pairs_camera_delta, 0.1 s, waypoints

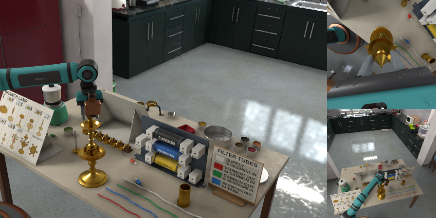R -334 34 1665, -5 88 47, 95 -11 31, 50. Base. Camera 1173, 5 -89 -46

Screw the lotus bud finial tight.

position x=+0 y=-2 z=-1 rotation rx=-0.2 ry=-0.4 rz=-0.2 grip=+1 | base forward=+0 left=+0 turn_left=+0.0
